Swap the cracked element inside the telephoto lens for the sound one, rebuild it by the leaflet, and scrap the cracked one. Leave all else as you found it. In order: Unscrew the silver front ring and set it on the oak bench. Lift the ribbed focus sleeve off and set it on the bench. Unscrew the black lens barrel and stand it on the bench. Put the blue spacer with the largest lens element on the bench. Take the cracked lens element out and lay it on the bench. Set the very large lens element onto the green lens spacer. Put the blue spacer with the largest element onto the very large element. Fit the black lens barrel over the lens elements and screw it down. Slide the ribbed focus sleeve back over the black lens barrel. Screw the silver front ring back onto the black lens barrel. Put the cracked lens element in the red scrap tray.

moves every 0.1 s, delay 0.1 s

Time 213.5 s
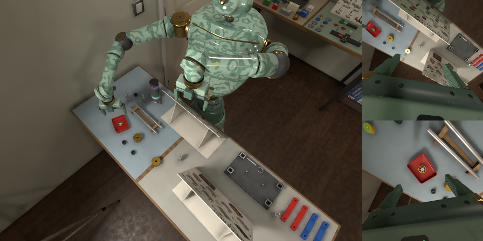C561 R401756397499600500599501510110e423677463 L509665358500600500591500459110e579623371

hold
hold
hold
hold
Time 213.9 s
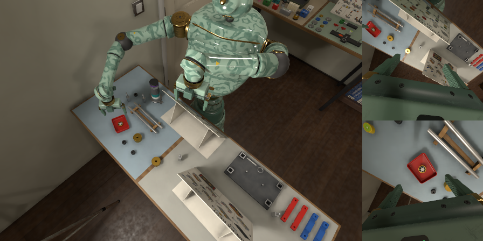C561 R401756397499600500599501510110e423677463 L509665358500600500591500459110e579623371

hold
hold
hold
hold
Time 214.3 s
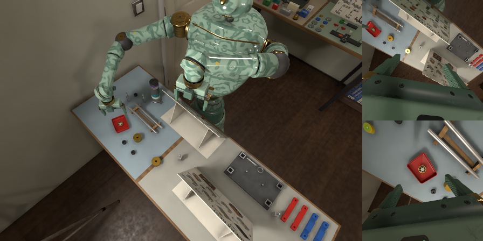C561 R401756397499600500599501510110e423677463 L509665358500600500591500459110e579623371

done
